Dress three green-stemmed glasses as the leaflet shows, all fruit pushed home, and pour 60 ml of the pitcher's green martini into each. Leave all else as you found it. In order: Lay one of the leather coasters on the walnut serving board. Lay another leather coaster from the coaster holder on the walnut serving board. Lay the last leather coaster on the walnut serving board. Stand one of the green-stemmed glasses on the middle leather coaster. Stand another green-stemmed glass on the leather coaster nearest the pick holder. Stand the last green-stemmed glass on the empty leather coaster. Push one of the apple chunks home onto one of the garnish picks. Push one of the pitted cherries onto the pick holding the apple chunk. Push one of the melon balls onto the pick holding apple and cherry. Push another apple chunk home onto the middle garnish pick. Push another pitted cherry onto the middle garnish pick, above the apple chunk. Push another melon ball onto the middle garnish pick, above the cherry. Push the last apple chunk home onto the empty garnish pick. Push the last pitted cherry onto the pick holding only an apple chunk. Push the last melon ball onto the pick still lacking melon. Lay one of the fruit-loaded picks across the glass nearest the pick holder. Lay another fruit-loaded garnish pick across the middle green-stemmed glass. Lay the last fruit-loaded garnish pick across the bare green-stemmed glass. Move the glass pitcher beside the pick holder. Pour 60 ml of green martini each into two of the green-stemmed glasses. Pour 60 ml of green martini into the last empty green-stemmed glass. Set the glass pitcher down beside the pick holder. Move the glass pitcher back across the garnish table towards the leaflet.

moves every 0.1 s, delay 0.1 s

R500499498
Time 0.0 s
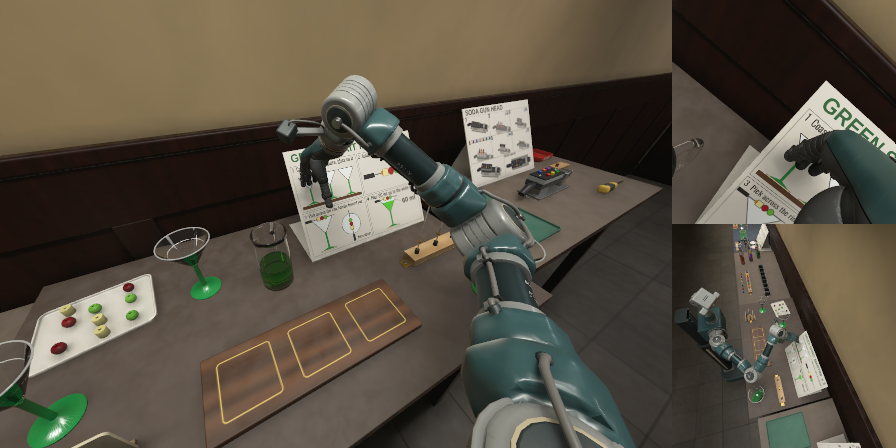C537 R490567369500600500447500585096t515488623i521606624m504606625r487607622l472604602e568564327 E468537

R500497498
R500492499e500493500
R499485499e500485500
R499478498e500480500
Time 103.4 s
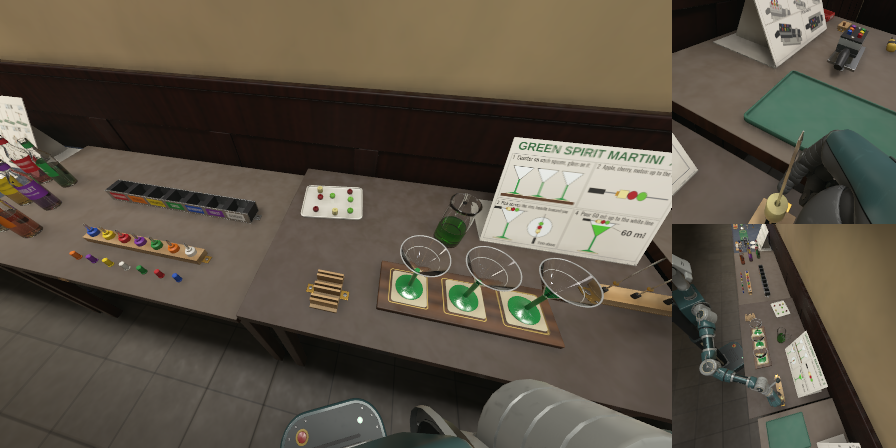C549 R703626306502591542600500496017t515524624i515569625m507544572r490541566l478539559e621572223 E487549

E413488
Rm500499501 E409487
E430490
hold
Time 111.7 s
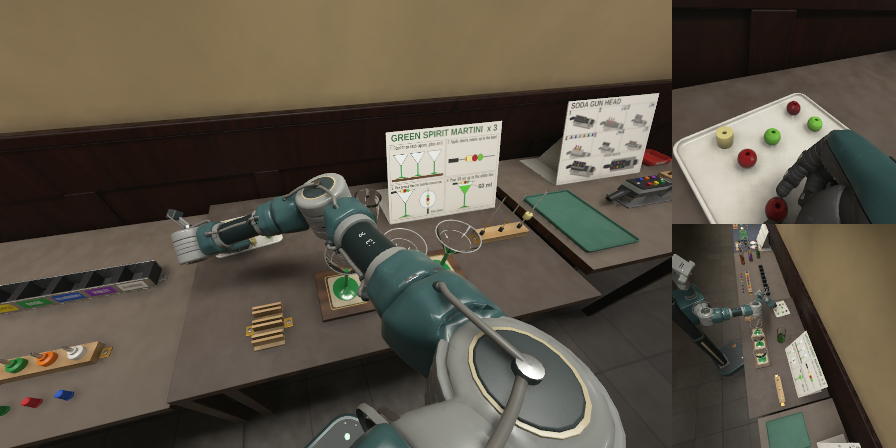C546 R420643364466590526561500579011t516528624i516565625m507543574r490541566l479539560e498571329 E462546

Rt500503500i500496500
Rt499503500i500495500
Rt500501500i500498500
Rt500505499i501494498m500500498r500500499l500500499
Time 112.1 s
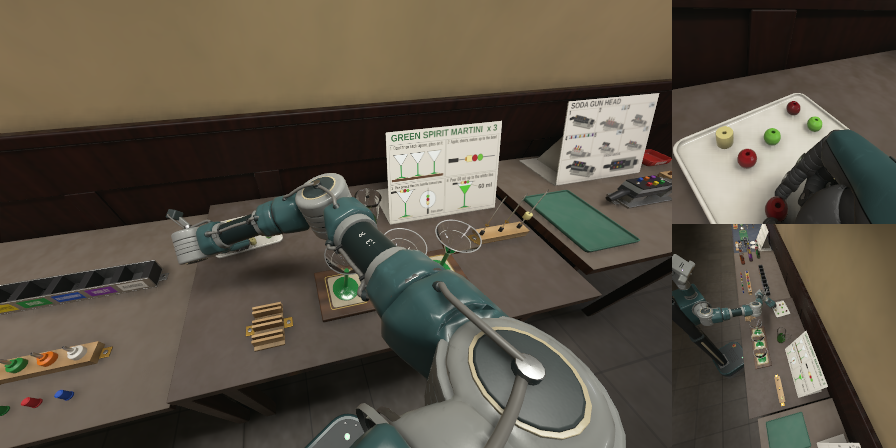C546 R420643364466590526561500579008t515530624i515562626m507543574r490541566l479539560e498571329 E462546

Rt501511497i502490496m500500497r500500497l501500497
Rt501512496i502489496m500500497
Rt501514496i501489496m500500497r500500497
Rm500500497r500500497l500500498
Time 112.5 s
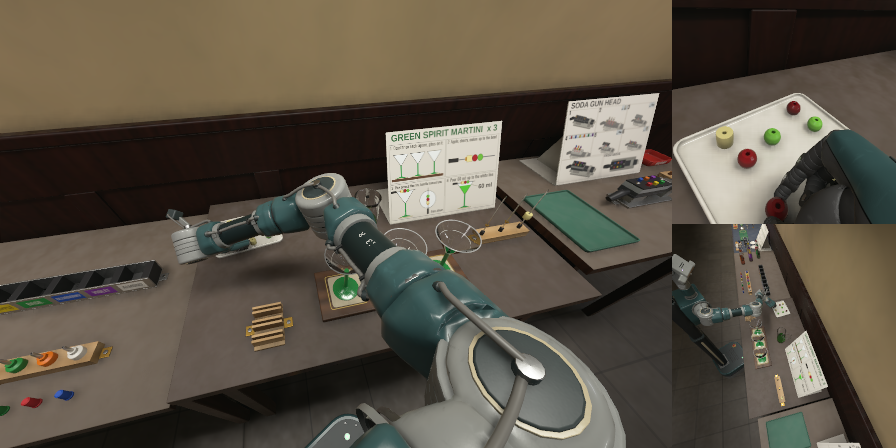C546 R420643364466590526561500579006t515532624i516560625m507544572r490541564l479539557e498571329 E462546

Rt502512497m500500497l500500498
Ri502489497m500500497r500500497l500500498
Rm500500497r499500497l501501498
R500497499
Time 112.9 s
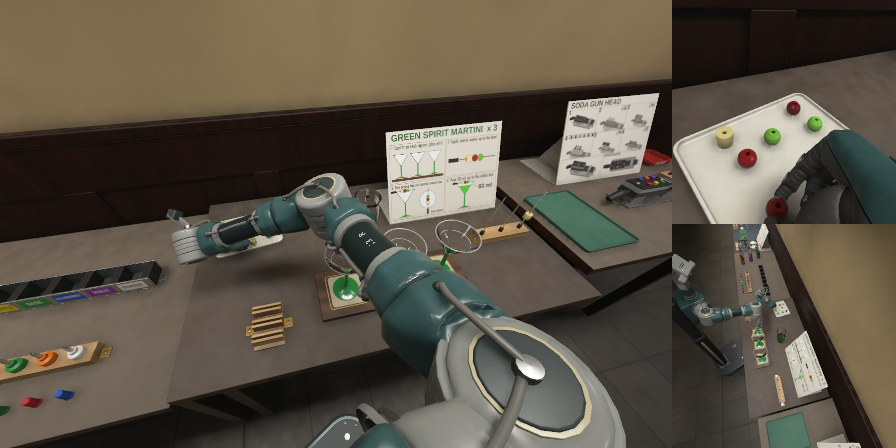C546 R420643364466590526561500579005t515532624i516561625m507544568r491540560l479539555e498571329 E462546

R500486499m500500497r500501497l500501498
R503474499
R514466499500501500500
R527466500m500501498r499501499l500501499
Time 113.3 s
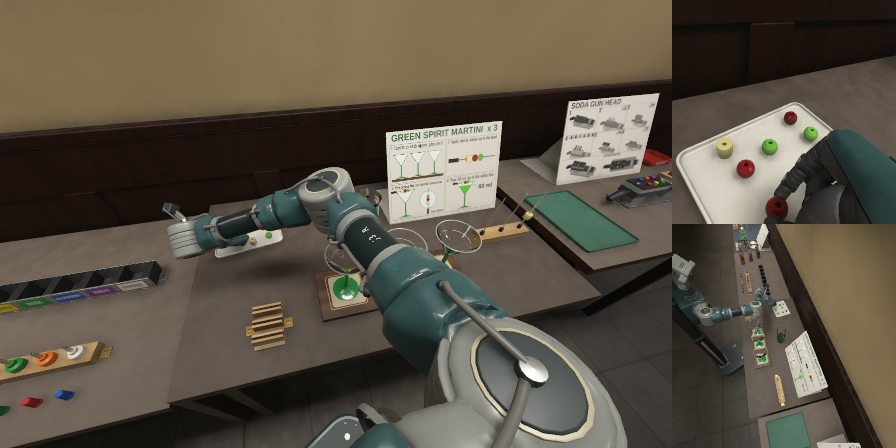C546 R421636364466590526561500579005t515532624i516561625m507544565r490541557l479541552e500569330 E462546

R540468501500502500500e537480515
R547470502500502500500e543480514
R550471502500502499500r500501499e548479512
R550472501500502499500
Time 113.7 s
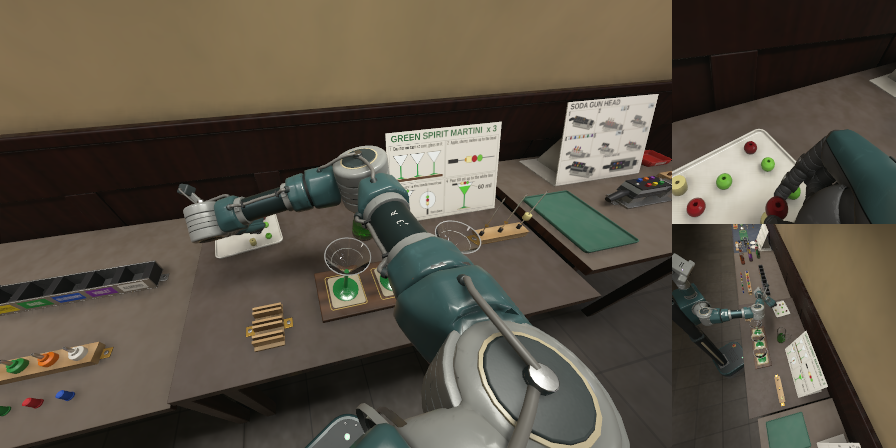C546 R437624365467590527563500578006t515532624i516561625m507545563r490542557l478542552e514561336 E462546

R550472501500503500500
R550472501499503500500
R551472502e551486498
R550472502500502499500e551486495
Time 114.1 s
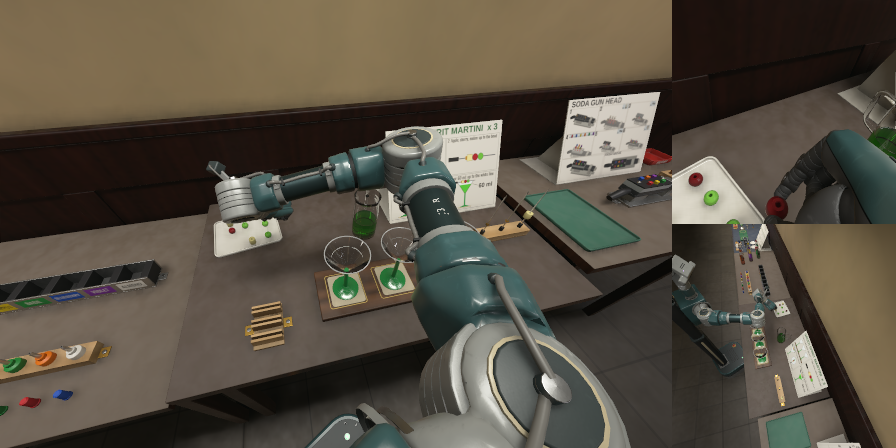C546 R458611366467591527566501576006t515532624i516561625m507545563r490543556l478542551e535554338 E462546

R550472502500503499500e549488492
R550474501500503499500e551490488
R550472501500502500500e551491485
R551472501500502500500t503511497
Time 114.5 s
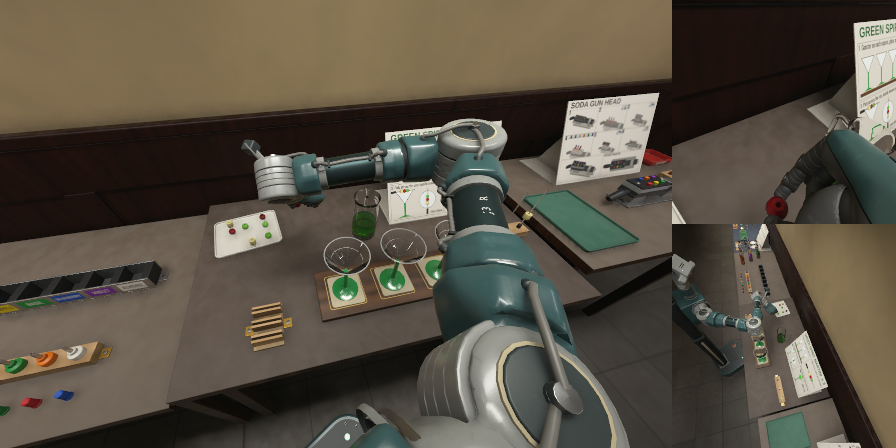C546 R479600368469591529568500573006t515532624i516561625m507545563r490543556l478542551e555548335 E462546

R551472501500503500500
R551477501500503499500
R551477502
R552480502500502500500
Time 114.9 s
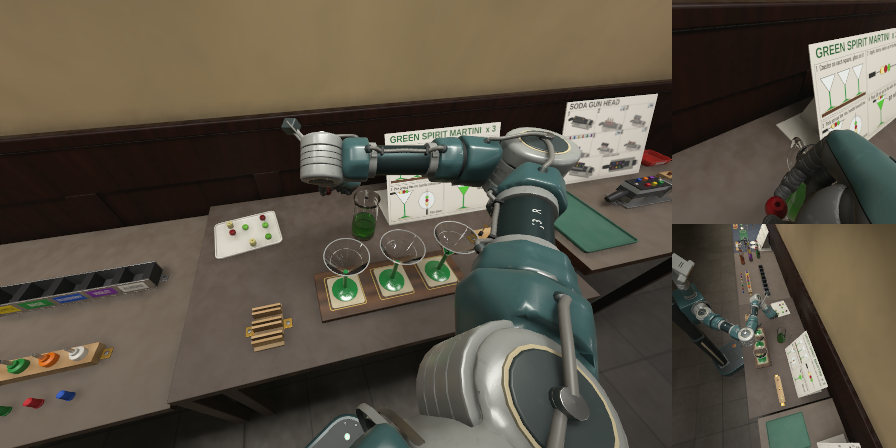C546 R499591369470591530570500571006t516532624i516561625m507545563r490543556l478542551e575549327 E462546

R553483501500503500500
R553486501
R554488501500502500500e537514462
R555491501500503500500e534516459
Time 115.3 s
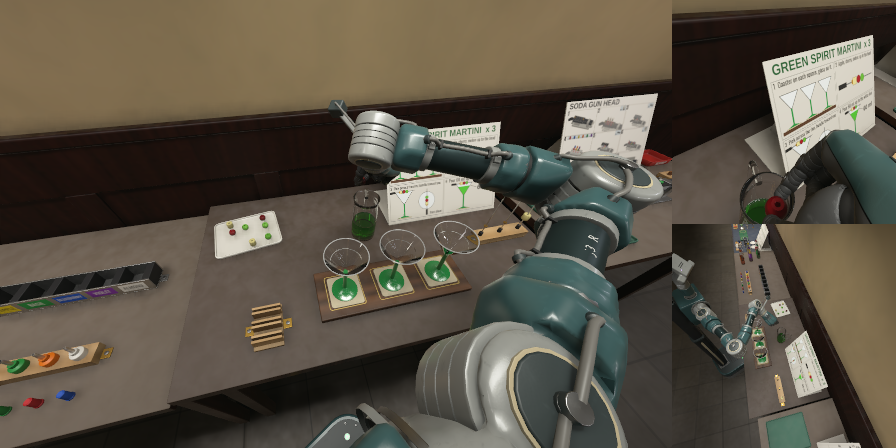C546 R521585370470591530572501569006t516532624i516561625m507545563r490543556l478542551e593552314 E462546

R556494502501503499500e529518459
R556496502501503499500
R557499501
R557500501500502500500
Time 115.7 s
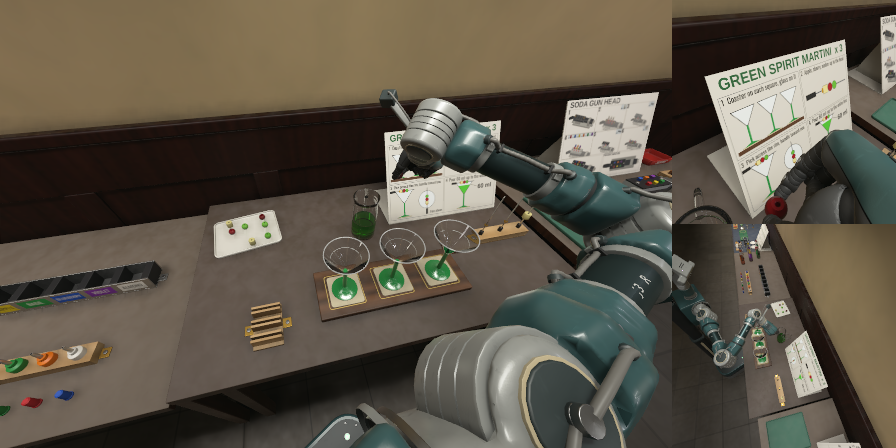C546 R544582372472591532575500566006t516532624i516561625m507545563r490543556l478542551e605558298 E462546

R557499502500503500500e516515462
R557499502500503500500e512515465
R557499502501503500500
R557500502
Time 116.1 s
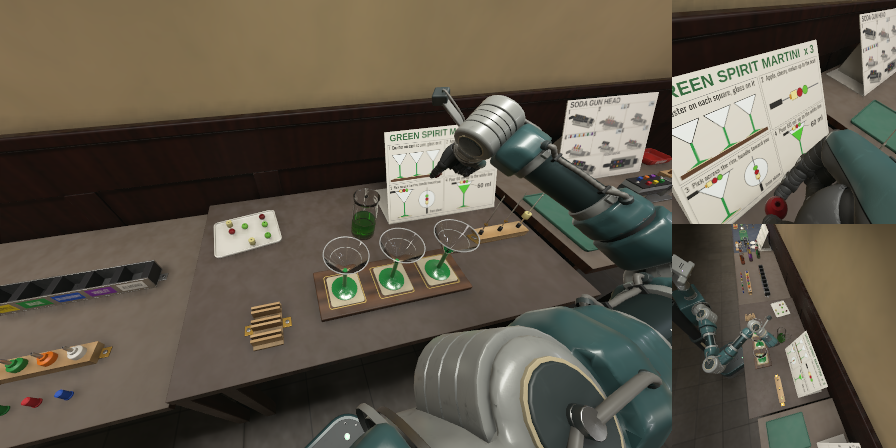C546 R568582373473591532577501564006t516532624i516561625m507545563r490543556l478542551e612564282 E462546

R557500501500502499500
R557499502500503499500e504508479
R556499502500503500500e502509484
R556500502501503500500
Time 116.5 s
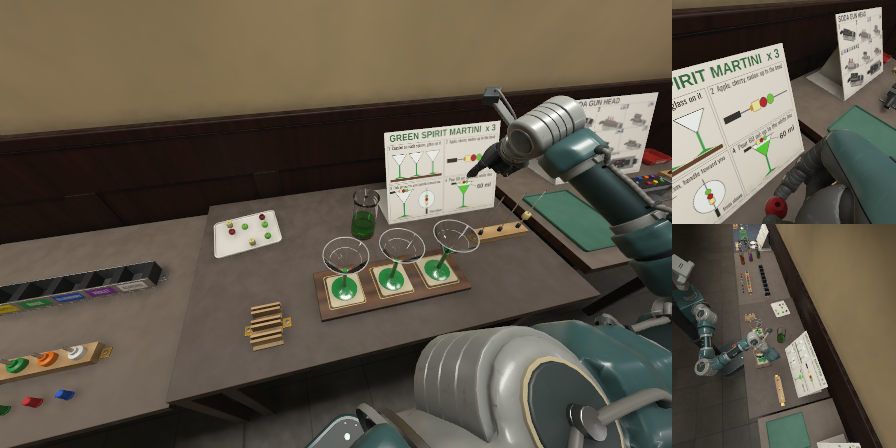C546 R592582375474591533579500561006t516532624i516561625m507545563r490543556l478542551e614567271 E462546

R557500502501503500500
R556499502
R556500502500502499500
R555500503500503499500e499502504
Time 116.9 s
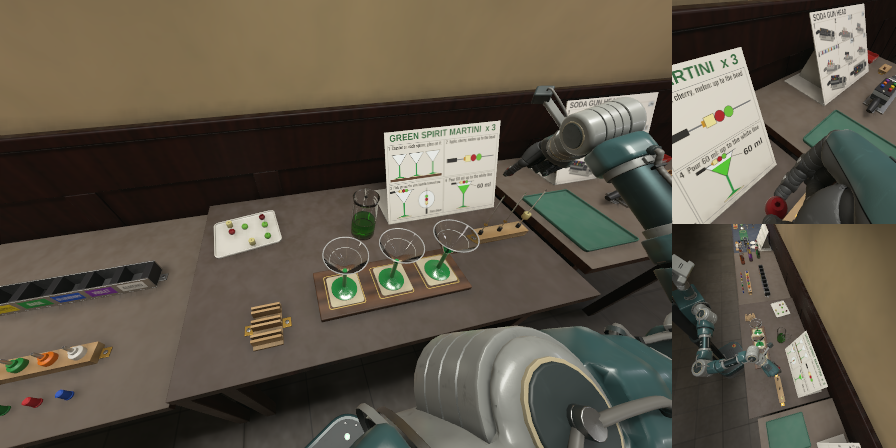C546 R615582376474590534581501559006t516532624i516561625m507545563r490543556l478542551e615568266 E462546

R555502503
R553504503501503500500
R551508502501503499500
R547513501500503499500
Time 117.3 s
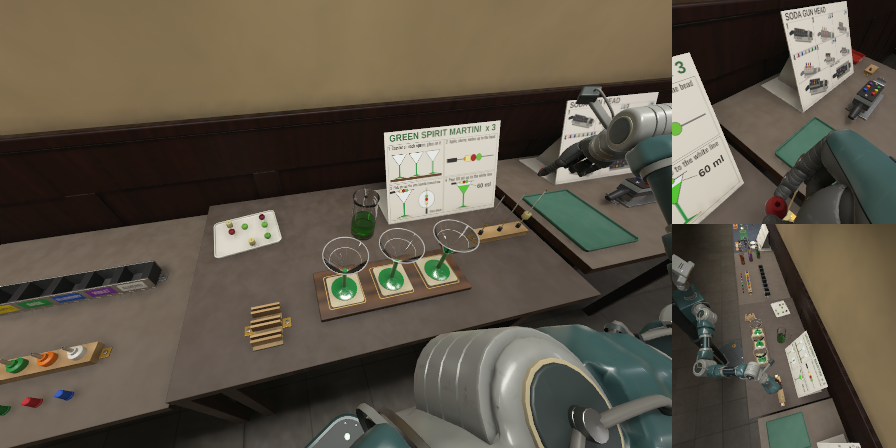C546 R638583377476590535583501556006t516532624i516561625m507545563r490543556l478542551e614568268 E462546

R536519501
R524523501500502499500
R511516501
hold
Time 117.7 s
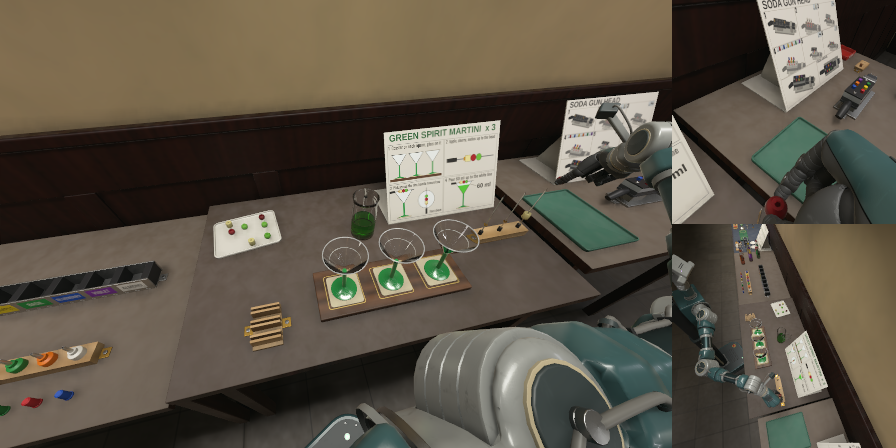C546 R652592378477591535584500554006t516532624i516561625m507545563r490543556l478542551e614568271 E462546

hold
hold
hold
hold
hold
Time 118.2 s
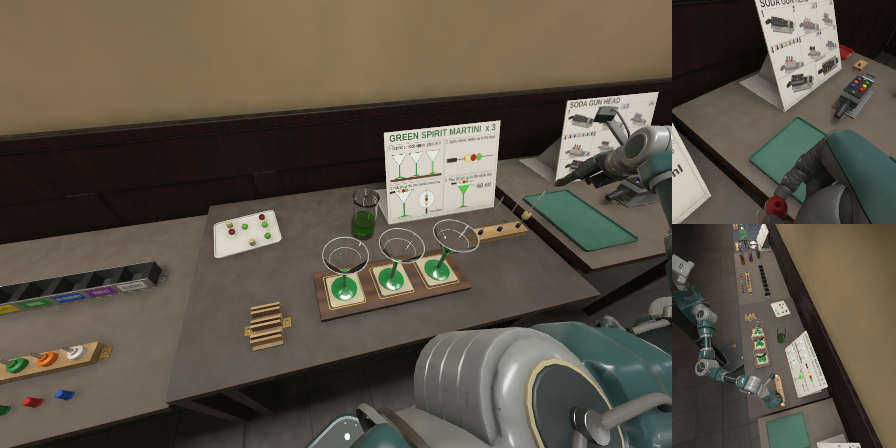C546 R653592378478591535584500554006t516532624i516561625m507545563r490543556l478542551e614568271 E462546

R497499500
Rt500511497
hold
hold
R496502504
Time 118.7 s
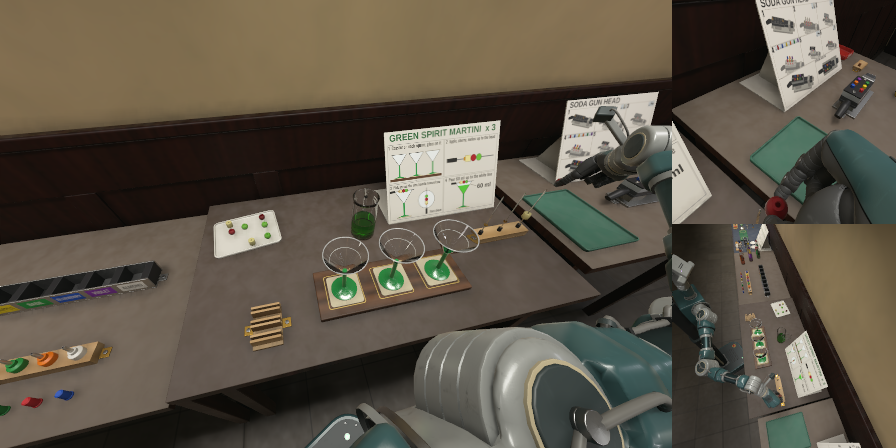C546 R652592378478591535584500554006t515532624i516561625m507545563r490543556l478542551e614568271 E462546

R495505507
R495507508
R497508507
R498509505
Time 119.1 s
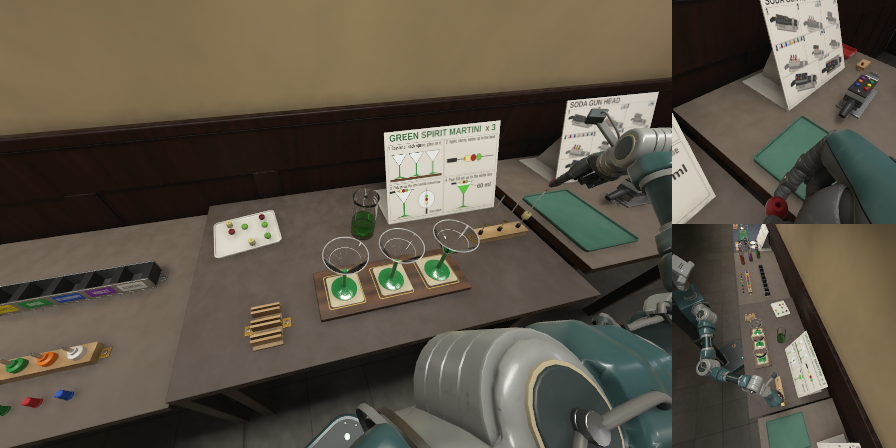C546 R651594381478591535584500554006t515532624i516561625m507545563r490543556l478542551e614568272 E462546

R500508503
R501508502
R501508502
hold
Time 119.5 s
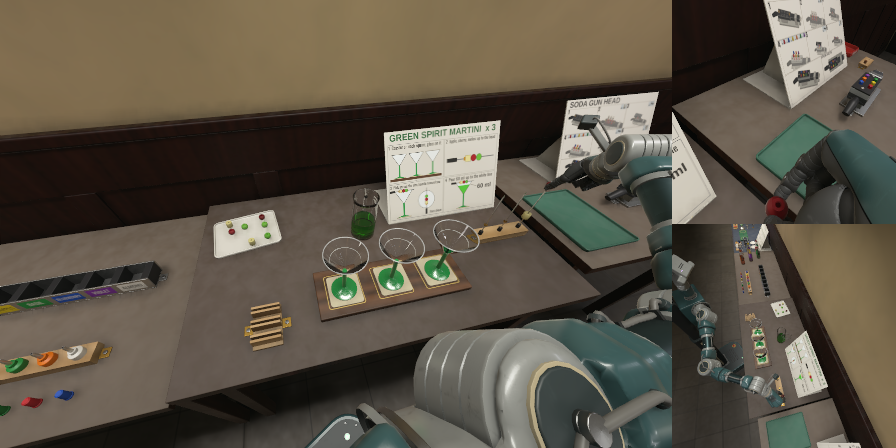C546 R652598382478591535584500554006t515532624i516561625m507545563r490543556l478542551e613568274 E462546

R499501500t502511497
hold
hold
hold
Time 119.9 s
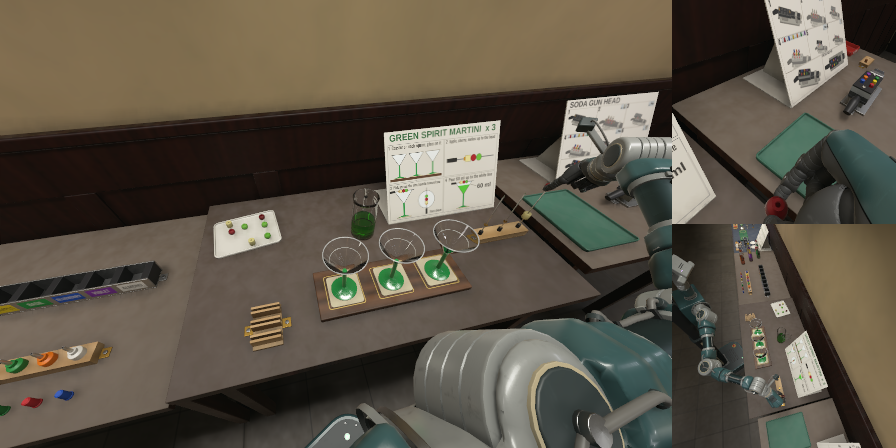C546 R652599383478591535584500554006t516532624i516561625m507545563r490543556l478542551e613569274 E462546

Rt502515495i502485494
R498503499t504524490i504476489m499500501r500500501
R497519499t504530487i505471486m499500500e498509502
R497535498t504530487r500501500
R498542497i505471486
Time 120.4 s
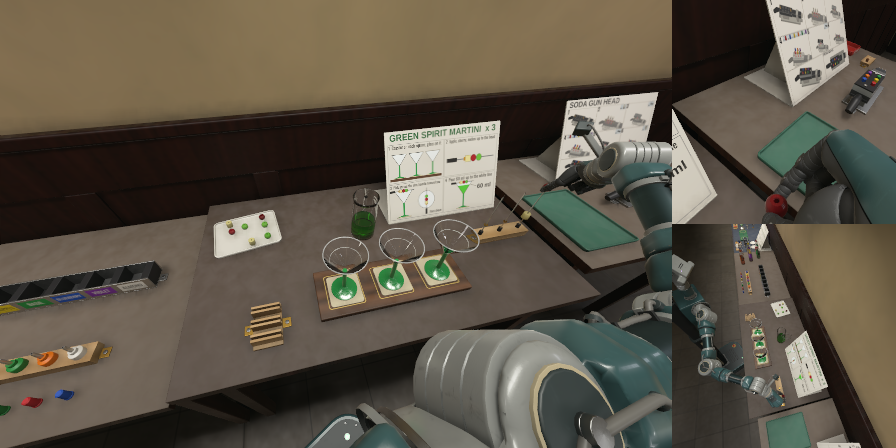C546 R652603383478591535584500554004t517533624i517560625m506545563r490542557l478542551e613570274 E462546

R498533500
R498526500r500500499
R499524499
R499518498
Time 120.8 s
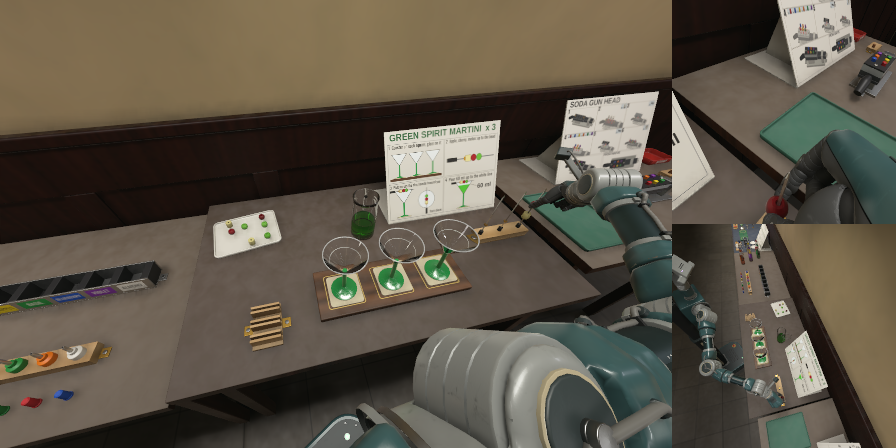C546 R652617382478591535584500554004t517533624i516559625m506545563r490543556l478542551e612574273 E462546

R498512499
R498507499
R499506499
R499504499
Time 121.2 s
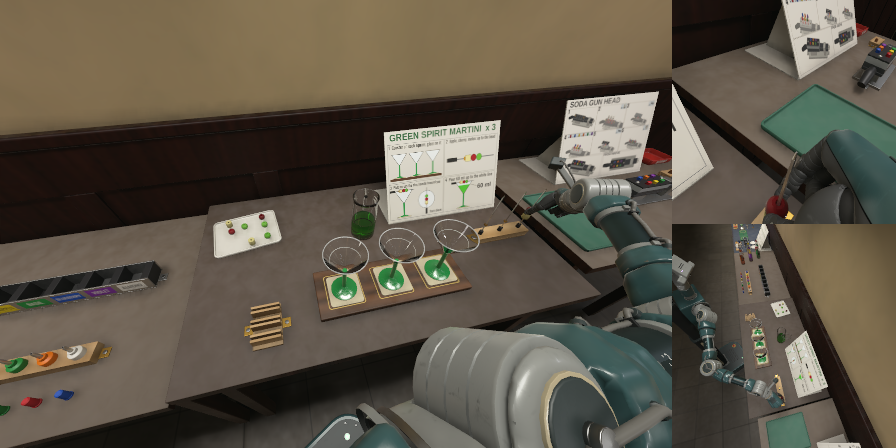C546 R651622382478591536584500554004t517533624i516560625m506545563r490543556l478542551e612575273 E462546

R499505499
hold
hold
hold
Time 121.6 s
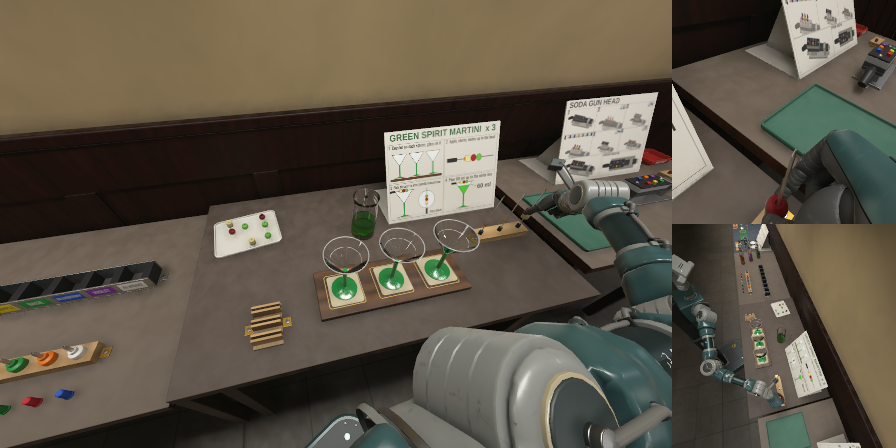C546 R652623383478591536584499554005t517533624i516560625m506545563r490543556l478542551e612576274 E462546

hold
R498501499t501523491i504477490
R498498499t500508498i501492498
R498498499t500499500i499500500
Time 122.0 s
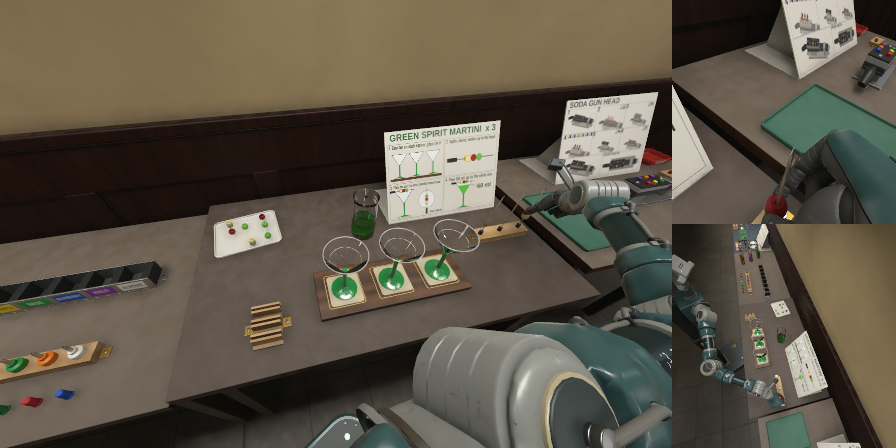C546 R652623383478591536584500554005t517533624i519560625m506545563r490543556l478542551e612576273 E462546

Rt501499500i496501500
Rt501499500i499501500
Rt501499499i499502499
Rt500495499i499506499m500500502r500499501l500499501
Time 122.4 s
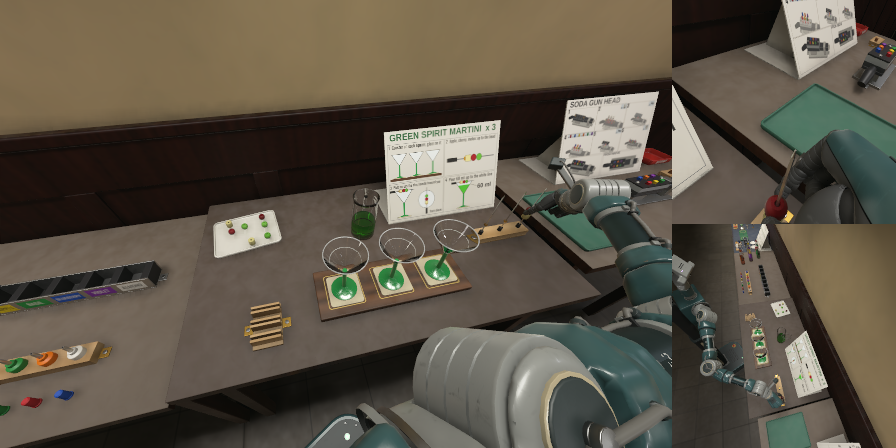C546 R652622382478591535584500554009t517530624i516562626m506545563r490543556l478542551e612575273 E462546

Rt499494500i499507500m500501504r500500503l500498504
Rt498496501i499505501m500499504r500499504l500499503
R499498499m500497505r500497504l501499505
Ri500499500m500498505r500498505l501499504
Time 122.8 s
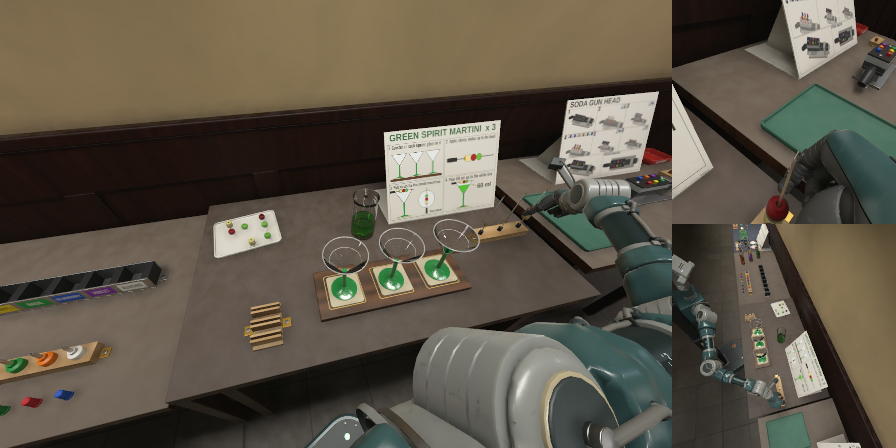C546 R652622382478591535584500554018t516524624i515570626m506544567r490542559l478540554e612575273 E462546

Rm500500503r500499505l501499504
R498499499m500500502l500500502
Rm500500502r500500502l500500501
R498492499m500500502r500500502l500500501
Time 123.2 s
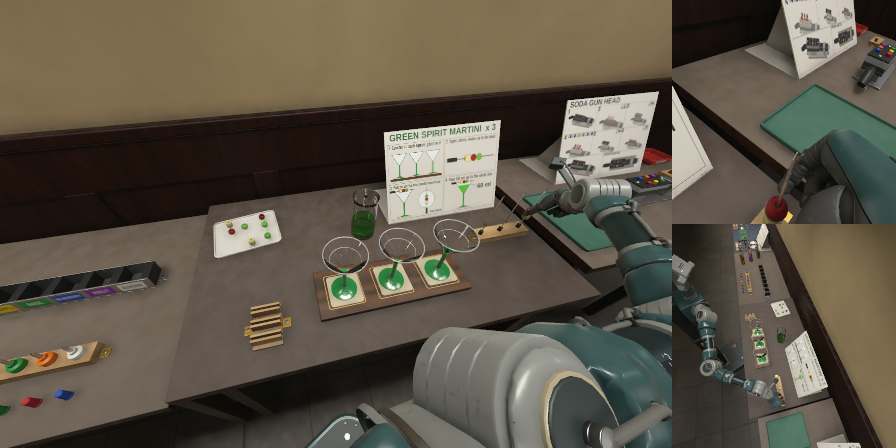C546 R652622382477591535584500554016t515525625i515569626m506542571r490540565l479539559e612575273 E462546

R499479499m500500502r500500501
R500464497m500501502
R501451494e502490501
R501447487t500499500i500501500
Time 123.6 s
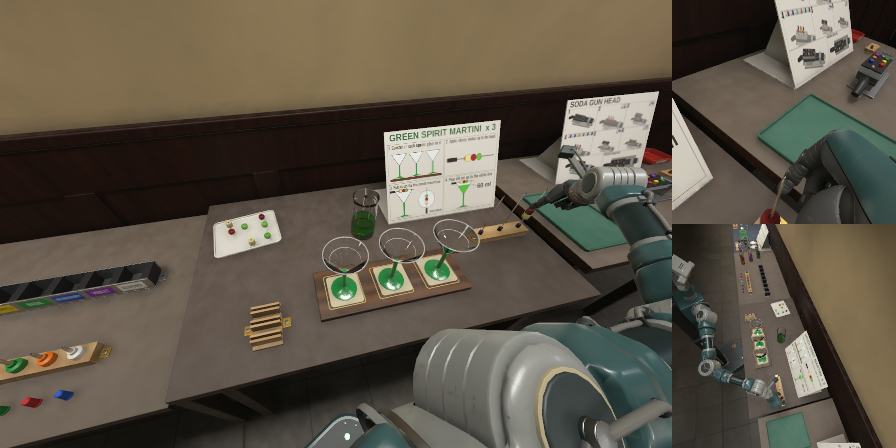C546 R652612381478591535584500554016t515525625i515569626m506543573r490540566l479539560e613573272 E462546

R499451479500499501500m500501501
R494460470
R487469465500498500500
R476478467500497500500
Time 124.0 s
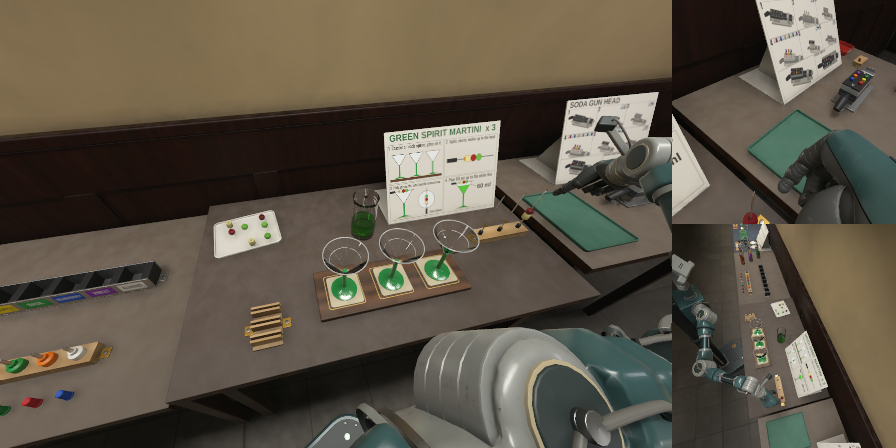C546 R651593372477591535584500554018t515524625i515570626m506544574r490540566l479539560e614570266 E462546

R465486475500497500500
R455492485500497500500e499507481
R449496491500497500500e499506488
R444498495500497501500e499505492
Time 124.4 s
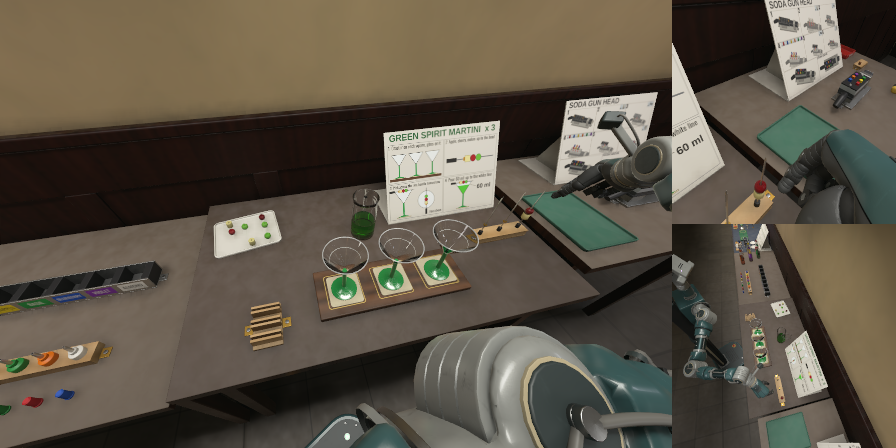C546 R637588363476591535582499557018t515524625i515570626m506544574r490540566l479539560e615571254 E462546

R442499496499497501500e499504497
R440499498499497501500
R439500499500497500500
R439500499500497500500
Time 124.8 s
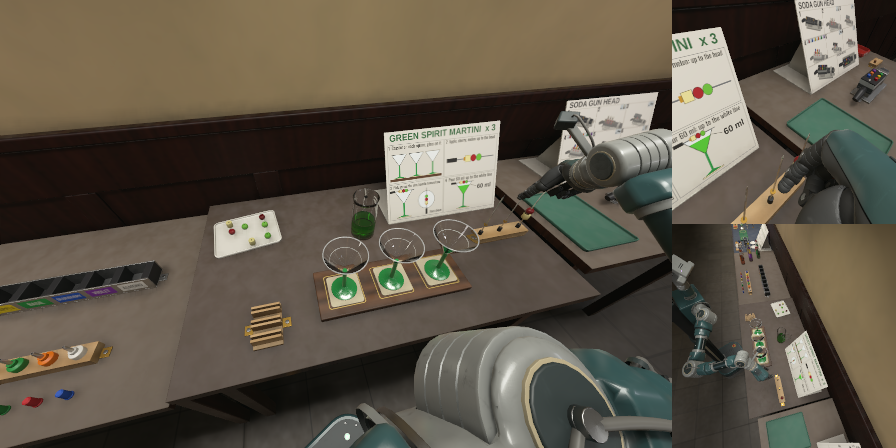C546 R614587361475591534580500560018t515524625i515570626m506544574r490540566l479539560e615573251 E462546

R440500499500497500500
R440500499499497501500e501499516
R440500498499497501500e500499521
R440500499500497500500e500495525
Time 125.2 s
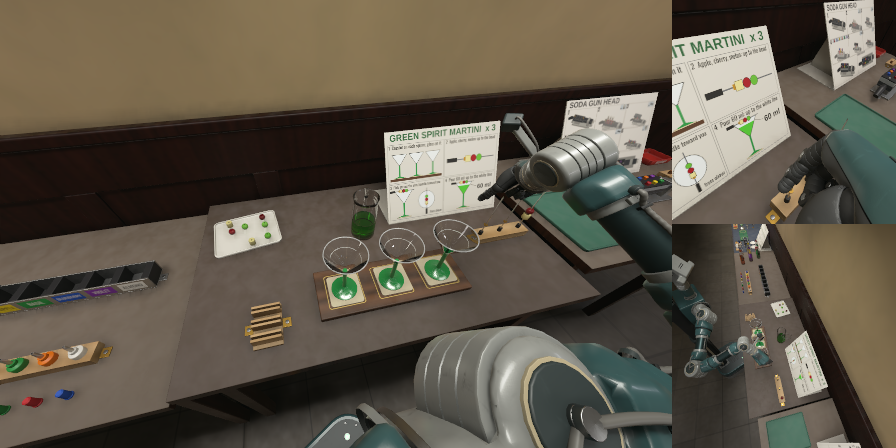C546 R590587360473591533578500563018t515524625i515570626m506544574r490540566l479539560e615572255 E462546

R440500499500497500500e500493528
R441500498500497500500e498491533
R441500498499497501500e495489539
R441502499499497500500e494487542
